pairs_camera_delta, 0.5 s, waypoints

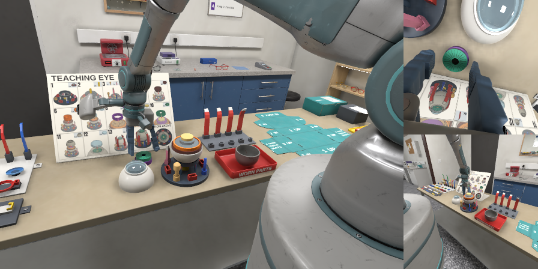R -235 56 796, -14 89 42, -91 5 -42, 69. Base. Camera 481, 8 -89 -46

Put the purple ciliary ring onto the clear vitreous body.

position x=+0 y=+33 z=+18 | base forward=+0 left=+0 turn_left=+0.0
